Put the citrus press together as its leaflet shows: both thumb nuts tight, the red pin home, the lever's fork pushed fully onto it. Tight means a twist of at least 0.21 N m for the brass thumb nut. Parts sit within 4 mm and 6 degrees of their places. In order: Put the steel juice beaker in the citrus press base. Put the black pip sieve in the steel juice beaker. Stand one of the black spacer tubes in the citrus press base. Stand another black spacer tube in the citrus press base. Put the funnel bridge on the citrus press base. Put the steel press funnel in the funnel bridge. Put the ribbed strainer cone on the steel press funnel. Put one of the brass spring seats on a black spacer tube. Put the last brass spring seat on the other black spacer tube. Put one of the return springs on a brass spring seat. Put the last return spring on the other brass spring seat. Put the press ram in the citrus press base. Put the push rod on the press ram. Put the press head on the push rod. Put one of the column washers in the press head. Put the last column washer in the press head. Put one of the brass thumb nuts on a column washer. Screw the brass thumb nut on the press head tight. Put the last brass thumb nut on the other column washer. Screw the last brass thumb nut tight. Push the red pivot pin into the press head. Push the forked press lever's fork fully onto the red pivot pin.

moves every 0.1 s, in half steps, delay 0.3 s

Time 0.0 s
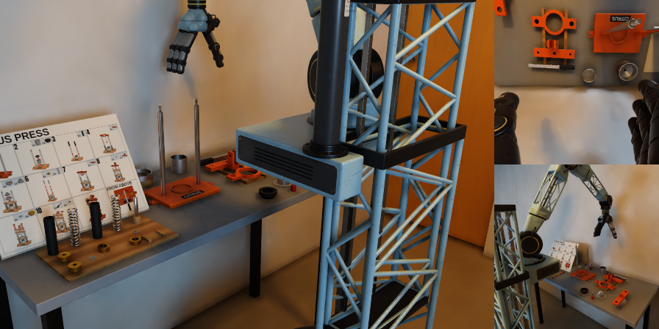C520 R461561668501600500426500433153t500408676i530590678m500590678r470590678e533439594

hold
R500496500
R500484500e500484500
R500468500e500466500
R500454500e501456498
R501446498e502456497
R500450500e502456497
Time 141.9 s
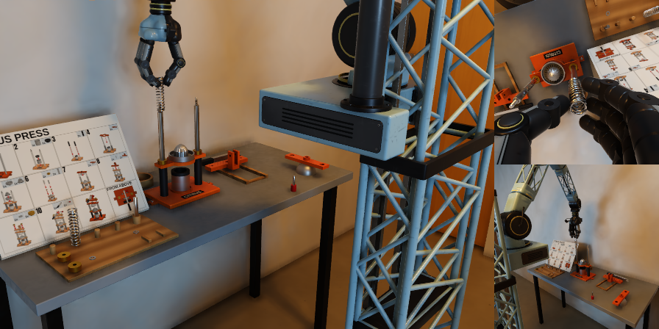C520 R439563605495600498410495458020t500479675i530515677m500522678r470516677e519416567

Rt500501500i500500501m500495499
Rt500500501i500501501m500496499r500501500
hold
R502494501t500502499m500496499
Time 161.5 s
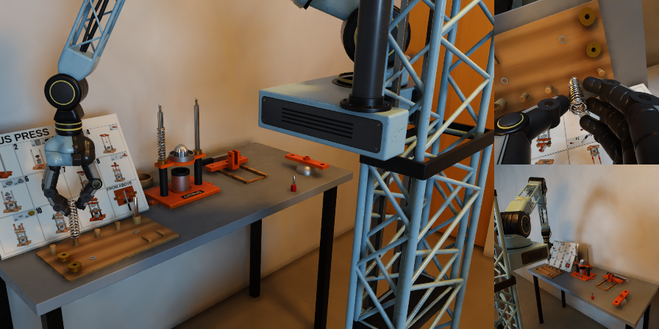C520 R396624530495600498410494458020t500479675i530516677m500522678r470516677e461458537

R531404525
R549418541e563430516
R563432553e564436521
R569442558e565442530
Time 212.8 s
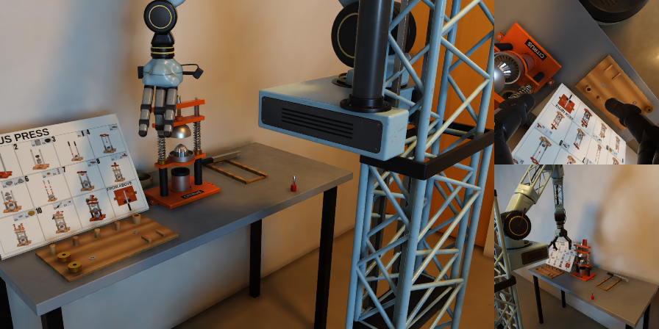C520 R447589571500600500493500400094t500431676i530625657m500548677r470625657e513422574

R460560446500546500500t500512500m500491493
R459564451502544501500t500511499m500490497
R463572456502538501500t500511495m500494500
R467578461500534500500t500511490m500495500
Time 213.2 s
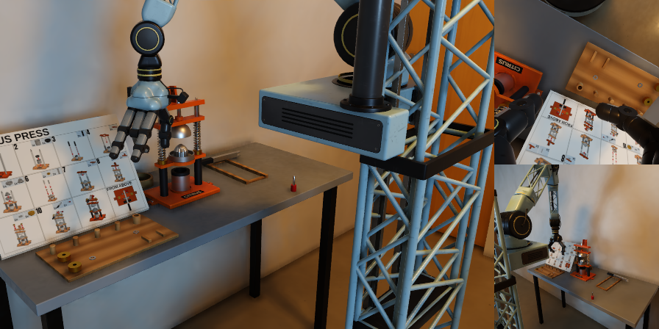C520 R440601559500600499459499409068t500442676i530625657m500533661r470625657e497428566

R473582468500526500500t500511486m500496500
R481586479500518503500t500510486
R488588486500512503500t500510491
R495586494t500509496
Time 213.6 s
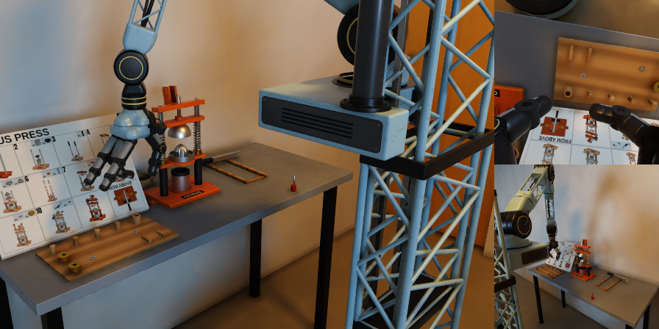C520 R432617550501600500435500424045t500457670i530625657m500525660r470625657e480440556

R498576499t500507499
R502564501t500506500
R502542501t500502500m500499500
R500518500t500503499i500499501m500496498r500499501
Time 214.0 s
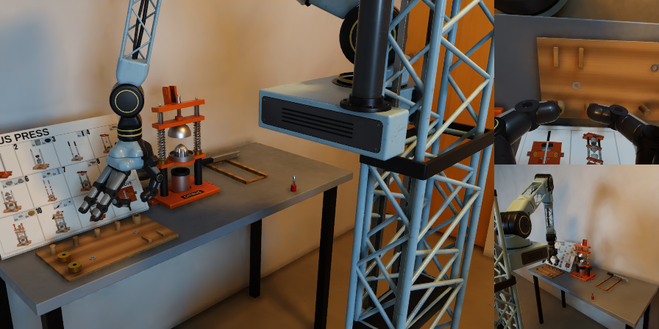C520 R430636547501600500429500429031t500469658i530625657m500523660r470625657e467454551

Rt500501500i500500499m500500501r500500499
Rm500499500
Rt500503499i500499501m500496499r500499501
R500514500t500501500i500503498m500501500r500503497
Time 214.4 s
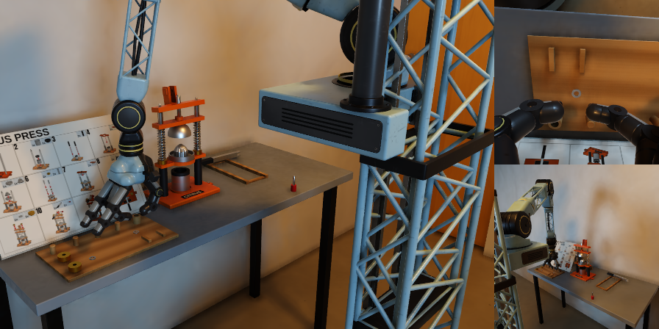C520 R429643547500600500430500429025t500473657i530625657m500521659r470624657e461462550

R499536502t500502500r500503497
R500546503r500504496
R499538502r500505496
R500526500i500502498r500505496
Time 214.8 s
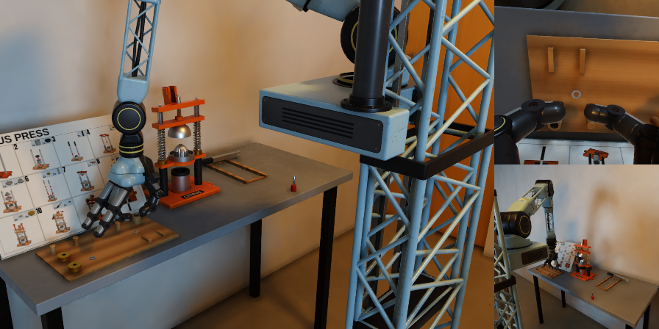C520 R430645547500600500430500429023t500474657i530622659m500520659r470621660e461463550

R500520500r500504496
R500514500r500501499
Rr500501499
R500500500i500503497r500503497
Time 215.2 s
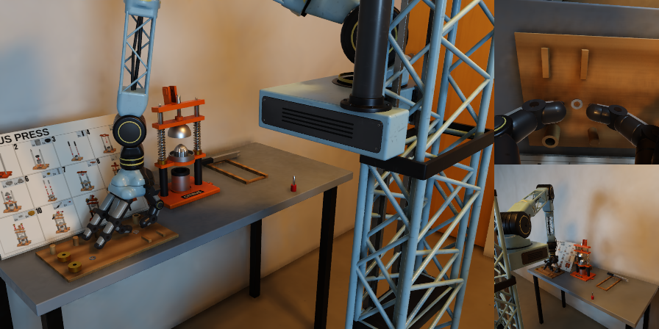C520 R429653547500600500430500429024t500475658i530623659m500522660r470625657e457470549

Rr500503497
Ri500502498r500502498
Rt500504500m500496500
Rt500505500m500495500
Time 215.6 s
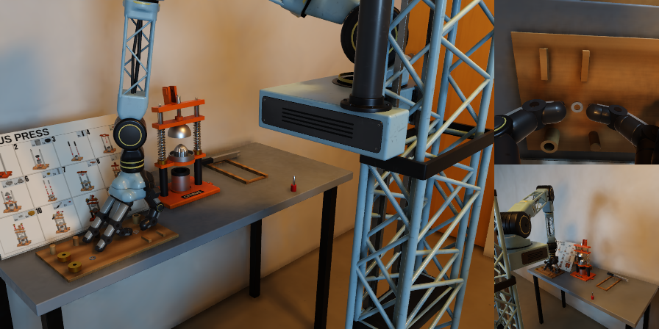C520 R429654547500600500430500429024t500475657i530622659m500522660r470623659e456472549

hold
Rt500504500m500495500
Rm500495500
Rt500503500
R500500500500502500500t500503500m500495500
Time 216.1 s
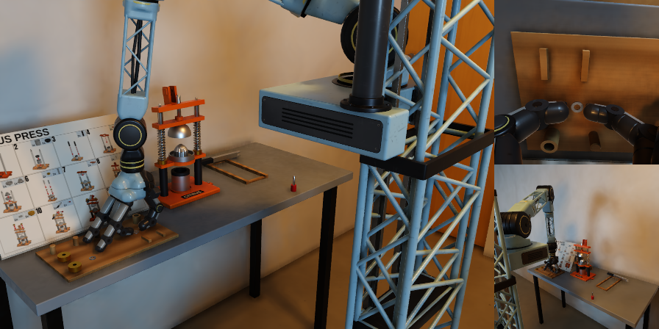C520 R429654547500600500430500429016t500479657i530622660m500518660r470622659e456472549

Rt500504500m500495500
Rt500504500m500495500
Rt500501499i500502498m500498498r500502498
Rt500502498i500499501m500495497r500498502
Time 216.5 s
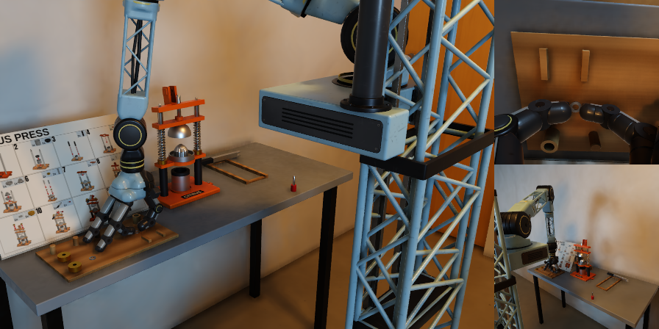C520 R429654547500600500430500429008t500482658i530622660m500513660r470622659e456472549

Ri500495504r500494505
Rt500504498i500493505m500494497r500493506
Ri500493505r500493505
Ri500492506r500494504
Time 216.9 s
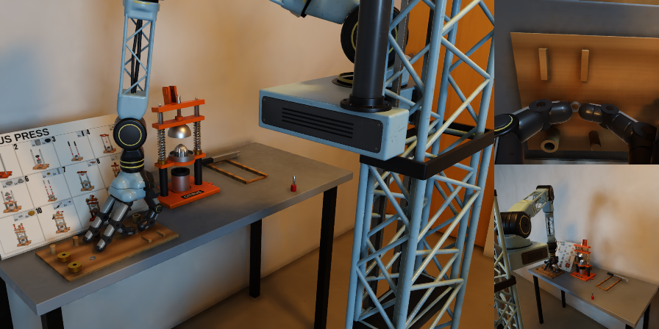C520 R429654547500600500429500429008t500482658i530621661m500513660r470621660e456472549

Ri500492506r500495504
Rr500492505
R503498502
R503490502r500495504
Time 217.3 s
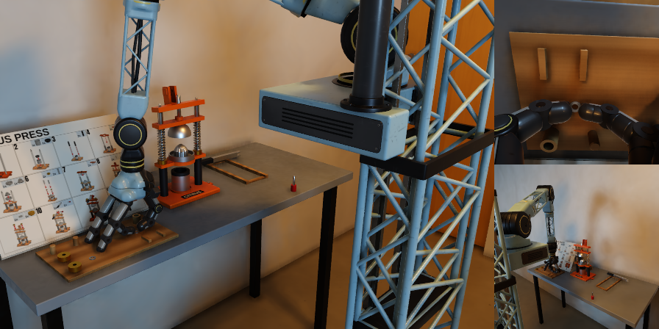C520 R429654547499600499429499429007t500482658i530616664m500512660r470616664e457472550

R503482502i500495504r500492505
R502478501
R501460498i500498501r500497501
R501436498i500501499r500497501
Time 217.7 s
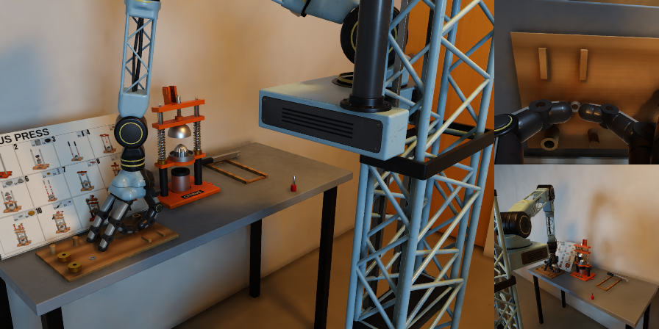C520 R429653547499600499429499429007t500482658i530611668m500512660r470611668e457471550

R500414500i500501499r500497502
R502402501i500498501r500495502
R502394501
R502392501
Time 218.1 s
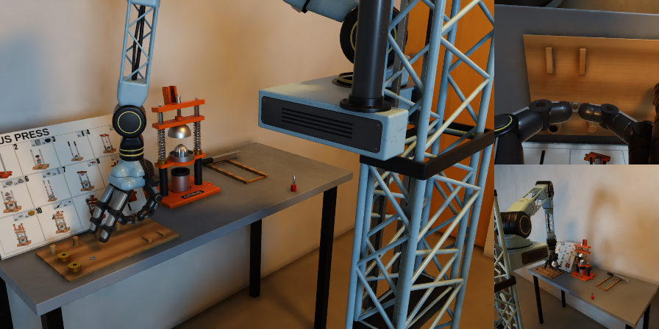C520 R429644547500600500429500429007t500482658i530608670m500512660r470605671e461463550

R504394505501504498500i500497502
R509396509500510497500
R517396515498520499500
R527400524498532499500
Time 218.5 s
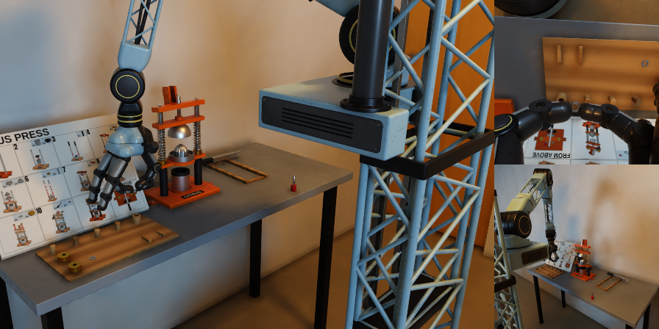C520 R430622548499600500429499429007t500482658i530606671m500512660r470599674e474445551

R536414536498548499500
R545434547498564499500
R547450561498572499500
R542458572498574499500
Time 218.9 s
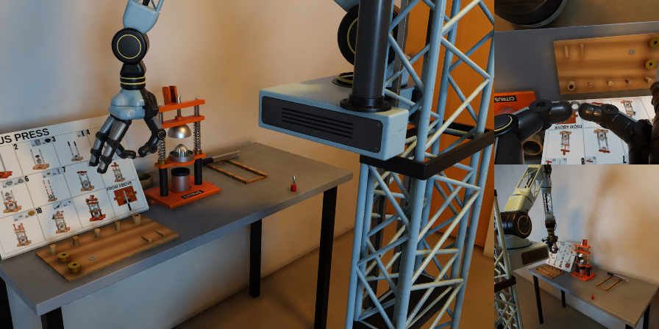C520 R433600551499600500420500440007t500482658i530604672m500512660r470600673e490429551

R525462585500572497500
R511464594500570497500
R498466598498566499500
R490468602500562500500
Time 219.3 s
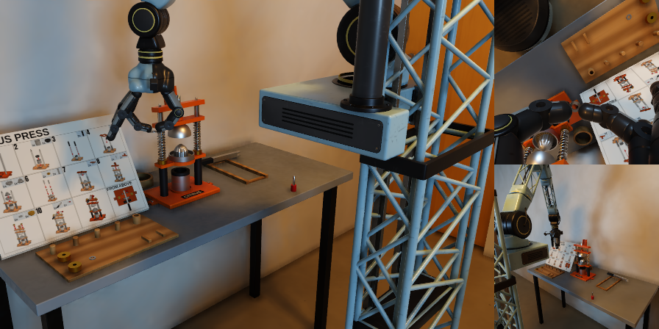C520 R442587563499600500401499487007t500482658i530604672m500512660r470600673e503419551

R485472603500558500500
R482474600500554500500e488510513
R483476589500548500500
R486480571500538500500
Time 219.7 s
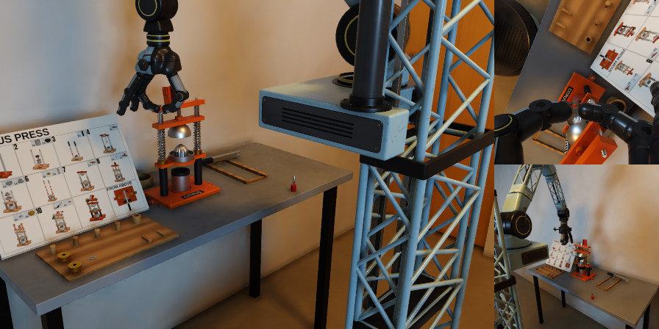C520 R443580584500600500407500537007t500482658i530604672m500512660r470600673e506418554

R492488546503524500500
R496494519503510500500
hold
hold
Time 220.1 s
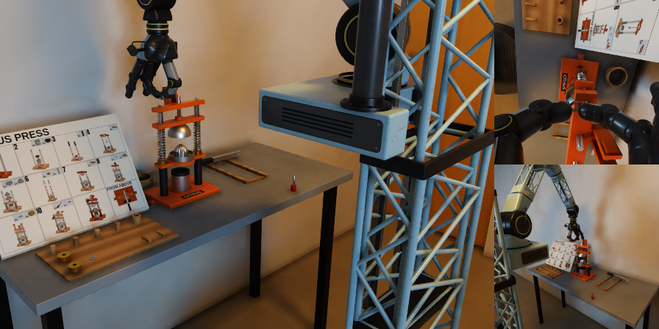C520 R440575603500600499426501567007t500482658i530604672m500512660r470600673e504420558

R502502501
R500514503
R499526504
R498526503
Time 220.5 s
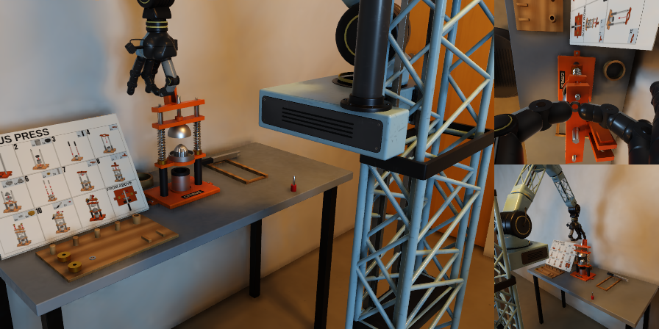C520 R439574605500600500429500571007t500482658i530604672m500512660r470600673e503421557

R499518502
R500510500
R500512500
R500514500
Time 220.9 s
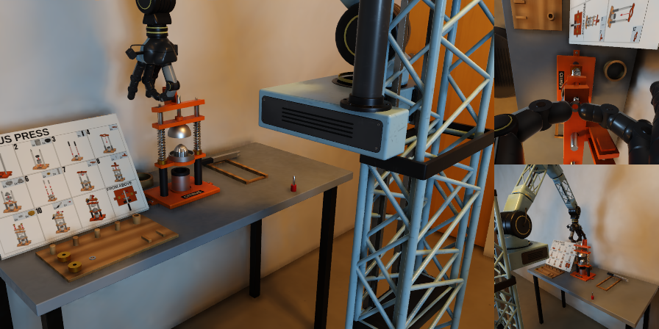C520 R439579606500600500429500571007t500482658i530604672m500512660r470600673e501423559

R500512500
hold
R500502500
hold
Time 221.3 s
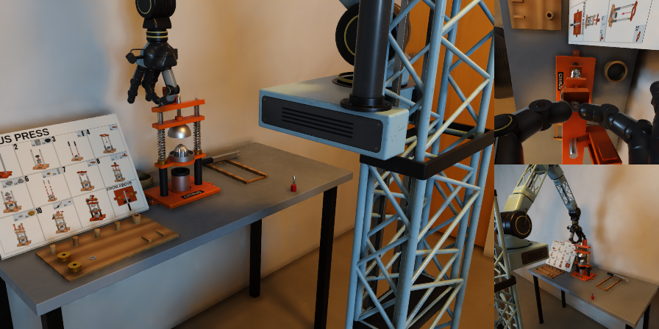C520 R439581606500600500429500571007t500482658i530604672m500512660r470600673e500424560

hold
Rt500503499m500496498
Rt500501499m500498499
Rt500499500m500501500
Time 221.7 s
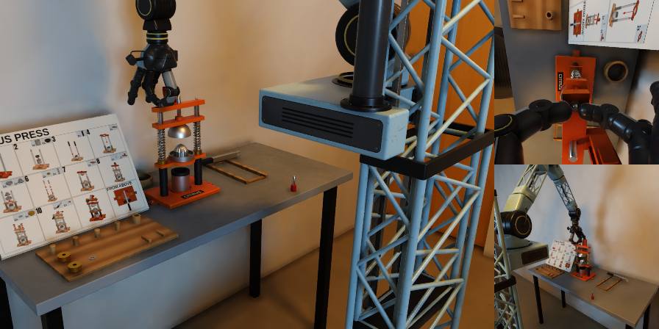C520 R439582606500600500429500571007t500482658i530604672m500512660r470600673e499424560

hold
Rt500498500m500502500
hold
Rt500496500m500504500
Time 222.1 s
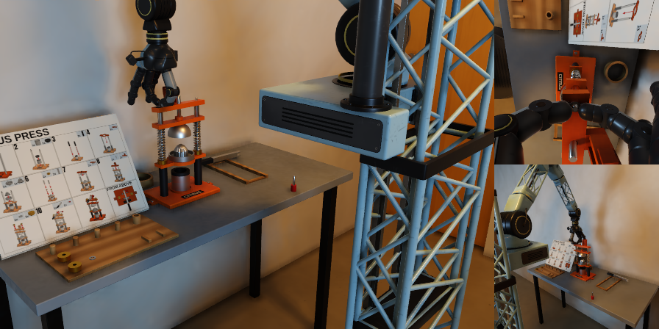C520 R439582606500600500429500571008t500482658i530604672m500513660r470600673e499424560

Rt500492501i500507496m500508500r500508496
Rt500491501i500513491m500507500r500514492
Rt500493500i500515489r500515491
Rt500496500i500510492r500514491
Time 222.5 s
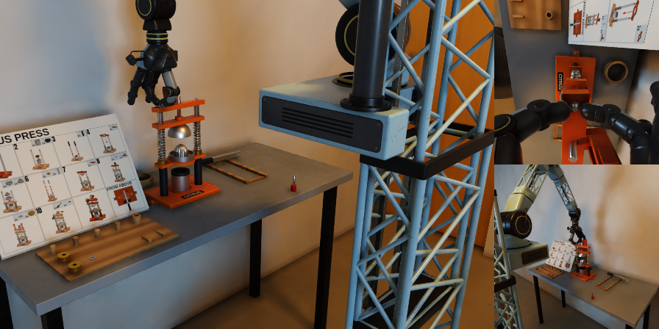C520 R439582606500600500429500571013t500479658i530604672m500516660r470600673e499424560

Ri500509492r500511492
Rt500501500i500509492r500508493
Rt500503500i500508493r500504496
Rt500504500i500508493r500505496
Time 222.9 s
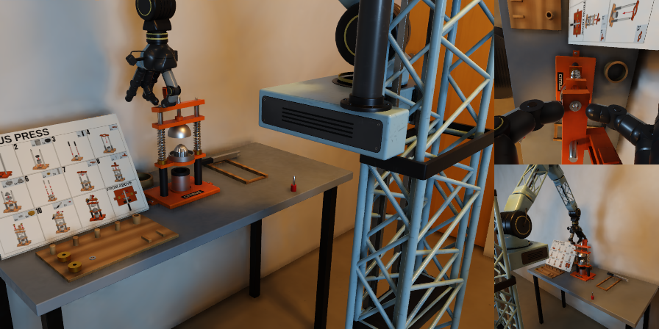C520 R439582606500600500429500571026t500472658i530617664m500522660r470618663e499424560

Ri500505496r500503497
Rt500504500i500502498r500505496
R500496500t500503500m500501500
R497480493
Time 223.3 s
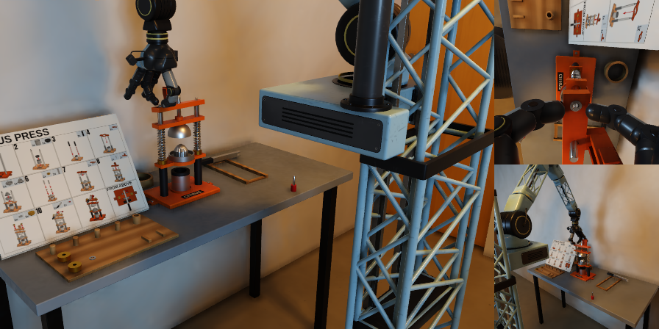C520 R439582606500600500429500571025t500474658i530624658m500522660r470622660e499424560

R493468483t500503499
R485488452t500500499
R479522423
R474544407
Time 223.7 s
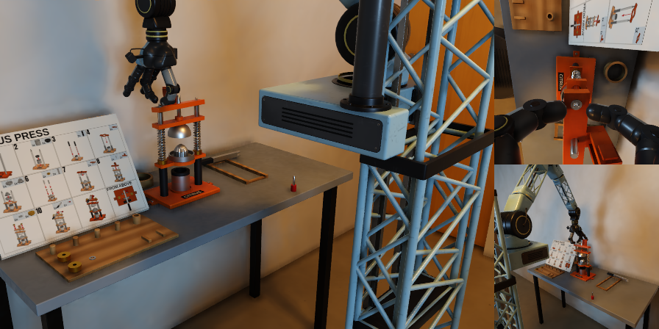C520 R438579605500600500429500571023t500476658i530625657m500522660r470625657e500423559

R470544404
R473542404
R473544404
R470546404
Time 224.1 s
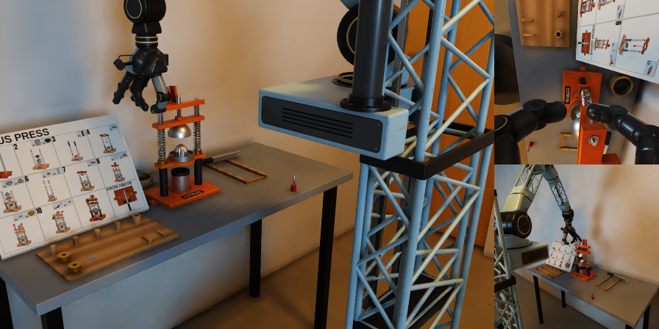C520 R433584588500600500429500571024t500476658i530625657m500522660r470625657e497423553

R472544406
R472544406
R472544406
R472546406
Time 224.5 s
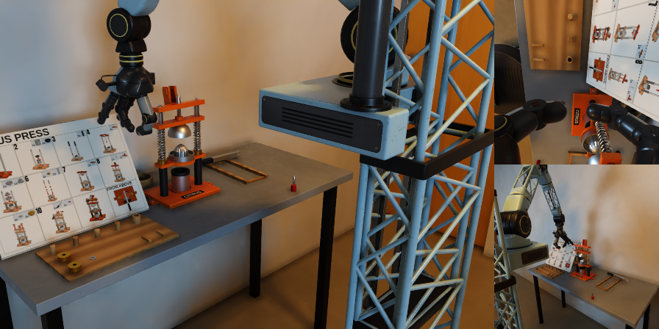C520 R427594568500600501429500571024t500476658i530625657m500522660r470625657e489428544

R472546406
R474548407
R474550407
R474552410
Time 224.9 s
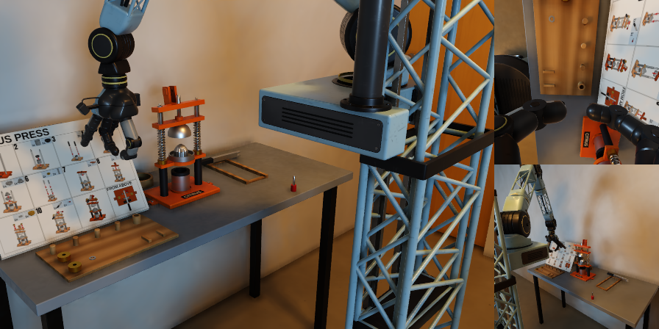C520 R421604547500600501429500571024t500476658i530625657m500523660r470625657e480434533

R475556412
R474564417
R478572425
R484584447499500502500
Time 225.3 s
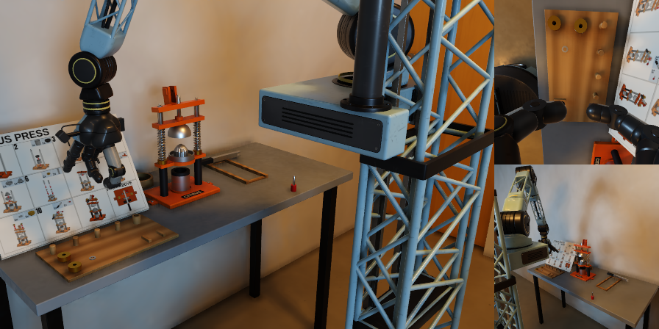C520 R415615528500600501429500571024t500476658i530625657m500522660r470625657e472442520

R491592469
R497584488
R500564497
R502534501
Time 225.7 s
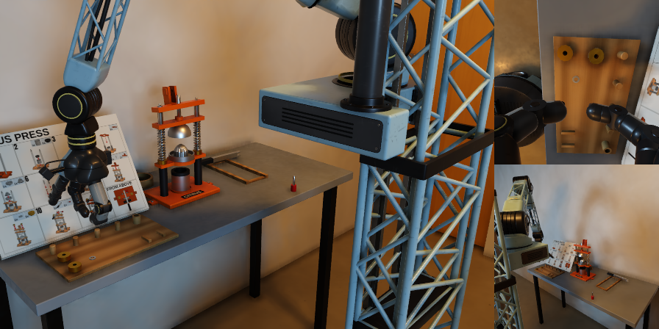C520 R411632514501600501429500571024t500476658i530625657m500522660r470625657e463456510

hold
hold
hold
R500524503
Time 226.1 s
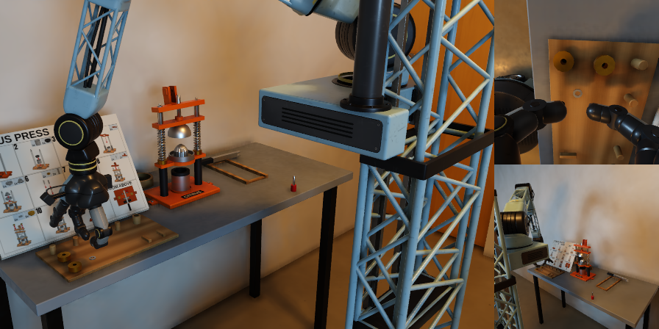C520 R410643513500600500429500571024t500476658i530625657m500522660r470625657e457467509

R501546506
R501548506
R499534502
R500522500
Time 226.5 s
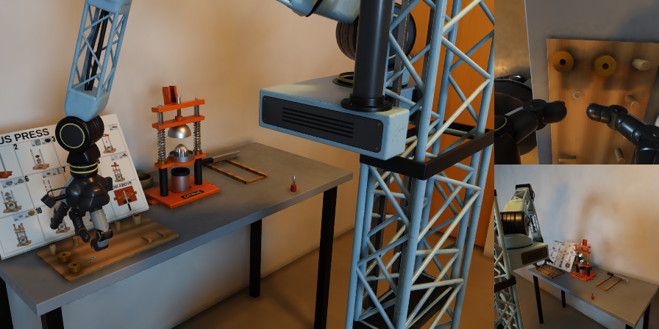C520 R411646513500600500429500571024t500476658i530625657m500523660r470625657e456468510

R502518501
R500510500
hold
hold
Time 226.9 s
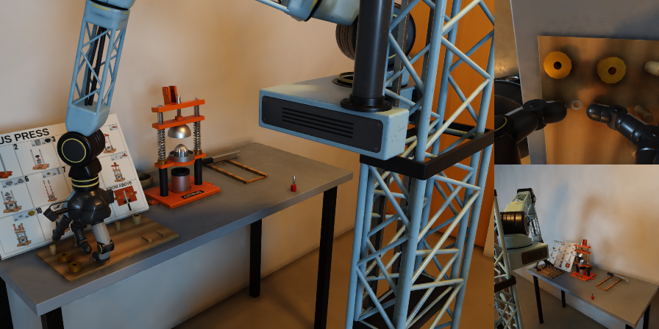C520 R411654514500600500429500571024t500476658i530625657m500523660r470625657e453475511

hold
R502502501
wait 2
Rt500501500m500498500
Rt500505500m500495500
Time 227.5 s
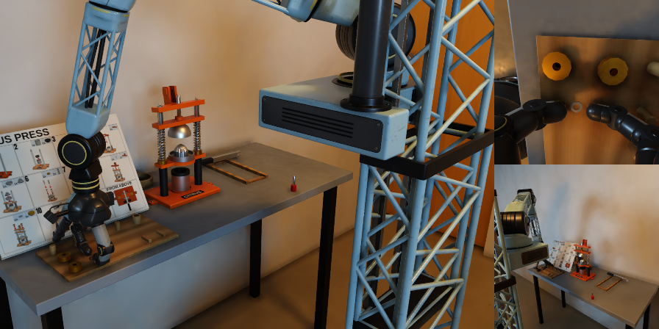C520 R411654514500600500429500571023t500476657i530625657m500522660r470625657e452477511

hold
Rm500495500
Rt500503500m500495500
Rt500503500m500495500
Rm500495500
Rt500503500m500495500
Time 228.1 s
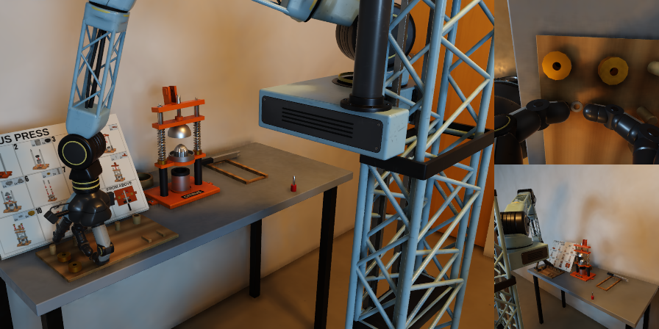C520 R411654514500600500429500571015t500480657i530625657m500518660r470625657e452477511

Rt500504500m500495500
Rt500500499i500499501m500498499r500499501
Rt500502498i500493506m500496497r500494505
Rr500493506
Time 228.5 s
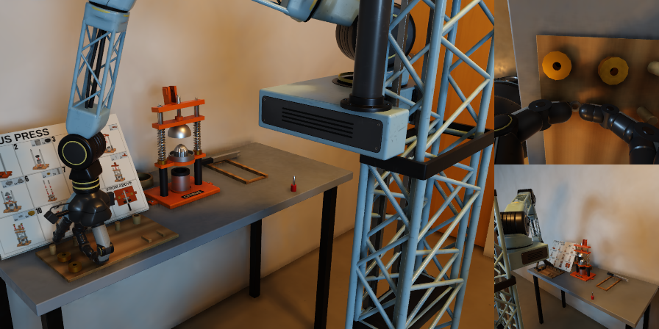C520 R411654514500600500429500571008t500482658i530625657m500513660r470625657e452477511

R500502500t500504499i500493506m500494498r500493506
Ri500492506r500492506
hold
Ri500492506r500492506
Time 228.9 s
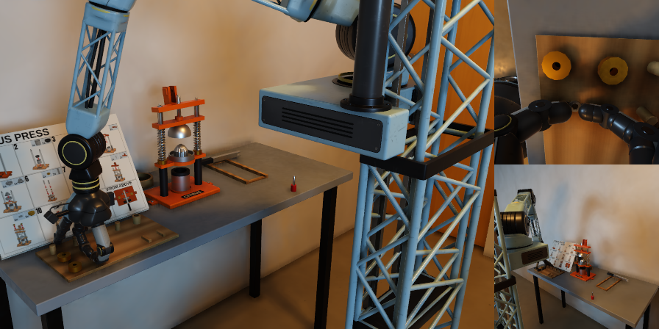C520 R411654514500600500429500571008t500482657i530620661m500513660r470620661e452477511

Ri500492506r500492506
hold
R503496500
R503486500i500495503m500494496
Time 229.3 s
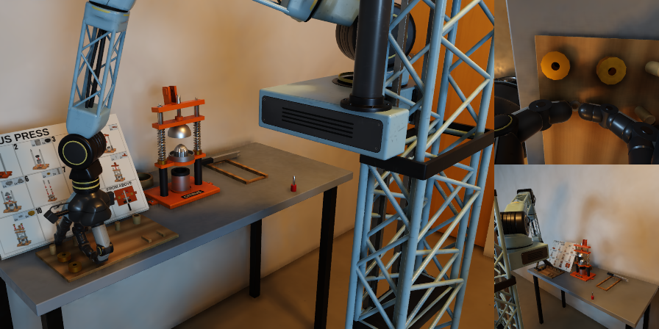C520 R410654514499600501429498571007t500482658i530616665m500512661r470616664e452476510

R501478498
R500470500i500497502r500497502
R500446500i500495503r500498501
R500420500498500499500
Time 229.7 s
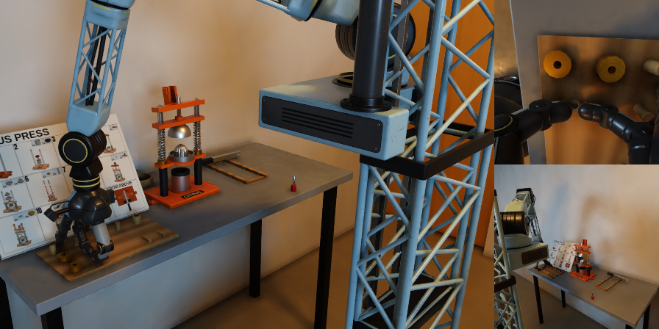C520 R411652514499600501429499571007t500482658i530609669m500512661r470610669e453475510

R500398500i500497501m500495497r500498501
R502392501i500498501r500497502
R501390498i500497501r500497502
R501388498i500496502
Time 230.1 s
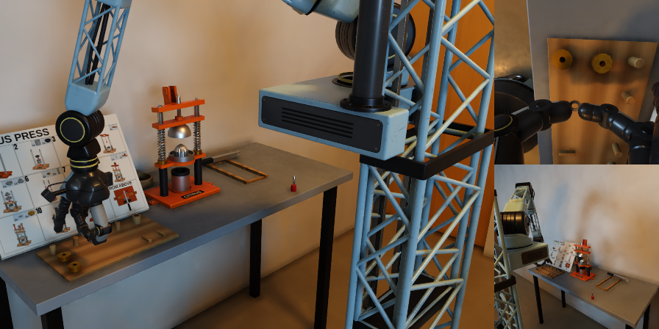C520 R411639514499600500429499571007t500482659i530605672m500512660r470608670e457466511

R502388501
R500388500
R500390500
R501390498
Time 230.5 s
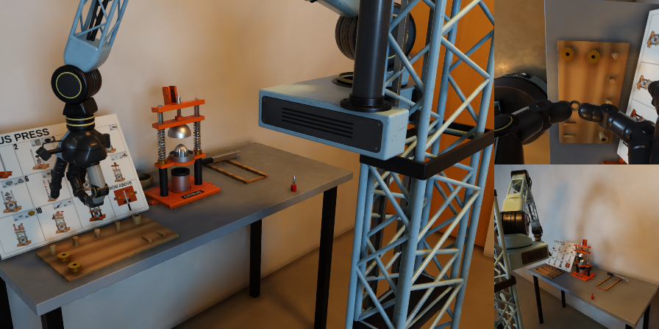C520 R411615513499600500429499571007t500482659i530601673m500512660r470605672e469448510

R502388501
R503390507
R509396521
R518406540
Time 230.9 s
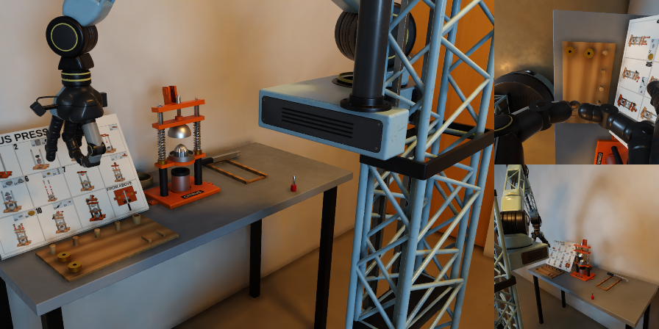C520 R411591514499600500429499571007t500482659i530600674m500512660r470605672e482433510

R530432568
R539462590
R543486601
R545496602e522486538
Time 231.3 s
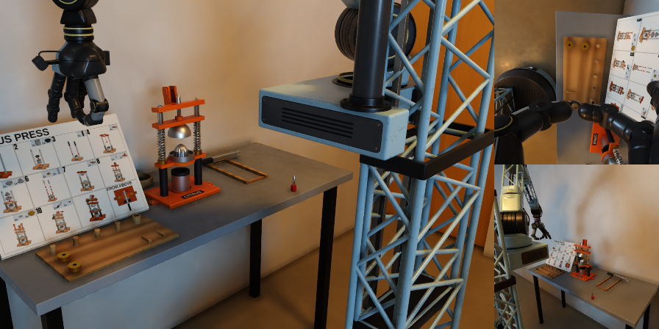C520 R414570520499600500429499571007t500482659i530600674m500512660r470605672e496421513

R545498602
R545500602
R545500604
R545500602
